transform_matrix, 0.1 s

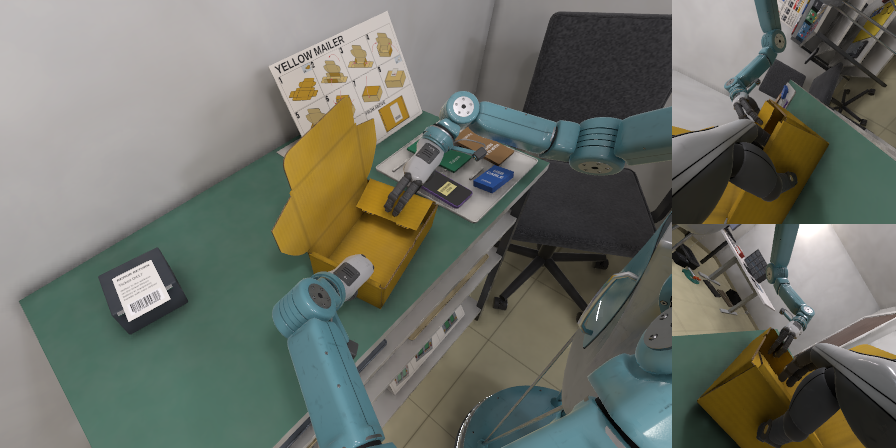R 538 5 878, 20 40 -90, -20 91 36, 61, tips 14 6 124, 21 80 126, 4 83 125. L 492 205 836, 32 -24 -92, -6 96 -27, 3, tips 15 -39 123, 20 -58 124, 1 -57 122. Base. Camera 181 507 1471, 51 -45 -73, -71 -70 -6
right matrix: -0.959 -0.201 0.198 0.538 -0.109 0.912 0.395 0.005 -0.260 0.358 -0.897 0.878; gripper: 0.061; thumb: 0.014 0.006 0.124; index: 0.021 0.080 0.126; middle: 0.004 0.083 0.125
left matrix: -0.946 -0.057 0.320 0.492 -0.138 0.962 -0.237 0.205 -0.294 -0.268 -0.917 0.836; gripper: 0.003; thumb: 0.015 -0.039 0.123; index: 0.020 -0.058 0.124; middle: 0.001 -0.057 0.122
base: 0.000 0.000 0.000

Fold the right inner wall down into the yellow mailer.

right matrix: -0.949 -0.216 0.230 0.540 -0.153 0.952 0.263 0.005 -0.276 0.215 -0.937 0.867; gripper: 0.044; thumb: 0.015 0.013 0.125; index: 0.021 0.077 0.126; middle: 0.004 0.081 0.125
left matrix: -0.945 -0.057 0.322 0.493 -0.139 0.961 -0.240 0.204 -0.295 -0.272 -0.916 0.835; gripper: 0.000; thumb: 0.016 -0.059 0.114; index: 0.021 -0.045 0.119; middle: 0.005 -0.044 0.114
